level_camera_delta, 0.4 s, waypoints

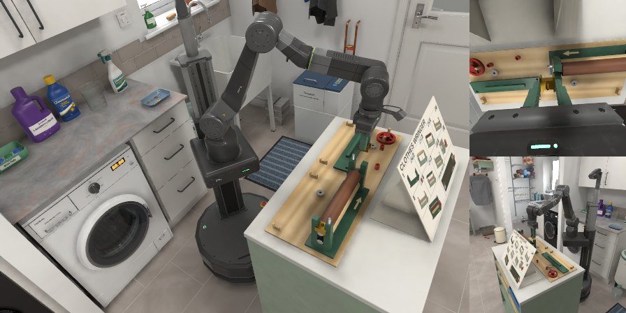R 337 717 809, 0 100 0, -59 0 -81, 29. Base. Camera 937, -10 66 75, 99 15 0

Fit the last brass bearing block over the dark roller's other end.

R480507481500500500471
